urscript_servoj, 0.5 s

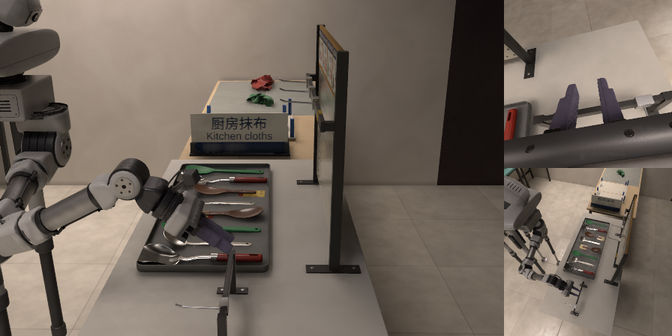R joints 94 72 -63 98 -102 64 -5, 746 -411 181, 81 -1 -59, 0 -100 1, 26. Torso joints 618. Base. Camera 841 -1394 686, -4 94 -34, 100 4 -1
servoj([1.6389, 1.2599, -1.0997, 1.7019, -1.7879, 1.1222, -0.0836])
rq_move(194)
set_torso([0.618])
set_base([0.000, 0.000, 0.0000])

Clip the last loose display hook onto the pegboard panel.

servoj([1.7098, 1.1578, -1.1114, 1.5199, -1.6998, 1.0808, -0.4030])
set_base([0.000, 0.000, -0.0001])
